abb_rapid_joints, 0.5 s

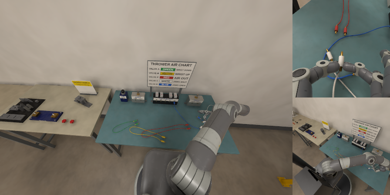R joints 36 84 -34 46 10 127 -135, 517 -352 65, -8 71 -70, 93 31 21, 6, tips 0 -16 159, 30 100 174, 0 13 161, -30 95 176. Torso joints 869. Base. Head 6 49. Camera 18 164 915, 66 7 -75, 10 -99 0
MoveAbsJ [35.7,84.1,-34.0,46.4,10.0,126.7,-135.0], vmax, fine, tool0;
g_MoveTo 5.5;
Set_thumb [0.0,-15.6,158.8];
Set_index [30.3,100.1,174.3];
Set_middle [0.0,13.2,161.1];
Set_ring [-30.3,95.4,176.1];
Set_torso [868.5];
Set_base [0.0,0.0,0.0];
Set_head [5.9,48.7];

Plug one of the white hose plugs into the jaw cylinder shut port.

MoveAbsJ [32.0,77.9,-38.0,63.5,33.5,114.2,-123.5], vmax, fine, tool0;
g_MoveTo 0.0;
Set_thumb [0.0,4.3,145.2];
Set_index [30.3,95.4,175.8];
Set_middle [0.0,-18.7,137.1];
Set_ring [-30.3,94.7,176.6];
Set_base [-0.1,0.0,0.0];
Set_head [5.7,48.7];
